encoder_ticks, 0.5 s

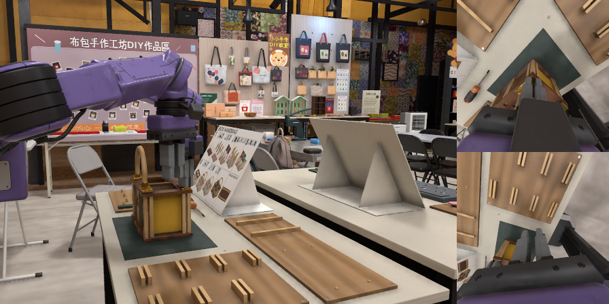R joints 134 78 62 121 -33 -122 -29, 404 -325 209, 0 0 -100, -92 -39 0, 15. L joints 116 -20 57 53 -17 -91 25, 502 -149 145, 0 0 -100, -88 -48 0, 8. Torso joints 683. Base. Camera 143 -1082 363, 46 88 -14, 89 -46 0
3577,2937,2750,3429,1675,656,1720,15,3368,1822,2699,2646,1854,1013,2329,8,683,0,0,2048

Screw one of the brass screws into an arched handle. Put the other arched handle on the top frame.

3576,2936,2750,3428,1675,657,1720,15,3336,1841,2751,2645,1797,985,2041,0,683,0,0,2048
